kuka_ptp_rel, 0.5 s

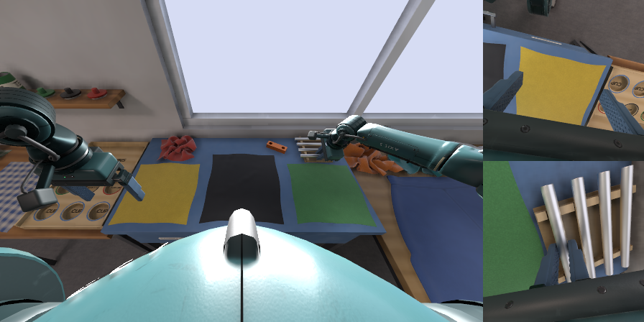R joints 70 52 -87 83 -113 58 -54, 573 -327 827, 35 0 -94, 94 1 35, 15. L joints -18 110 18 139 -78 75 -127, 293 296 989, 0 0 -100, 0 100 0, 110. Torso joints 396. Base. Head 0 49. Camera 107 0 1321, 66 0 -75, 0 -100 0

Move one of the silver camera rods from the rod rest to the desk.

R: PTP_REL {A1 2.49, A2 1.81, A3 0.91, A4 5.20, A5 0.20, A6 4.18, A7 2.32}
R: GRIP(8.1)
L: PTP_REL {A1 0.05, A2 -0.06, A3 -0.04, A4 0.01, A5 -0.02, A6 0.03, A7 -0.02}
